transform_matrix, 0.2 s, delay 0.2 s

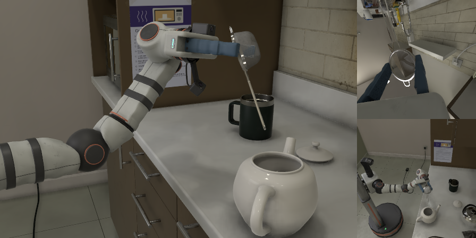R 386 -615 283, -21 -98 -2, 97 -20 -17, 63. Camera -305 -762 386, 88 36 -31, 38 -93 -1
matrix: -0.161 0.965 -0.206 0.386 0.052 -0.200 -0.978 -0.615 -0.986 -0.168 -0.018 0.283; gripper: 0.063

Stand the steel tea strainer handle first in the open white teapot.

matrix: -0.084 0.962 -0.260 0.375 0.072 -0.254 -0.964 -0.624 -0.994 -0.100 -0.048 0.284; gripper: 0.054
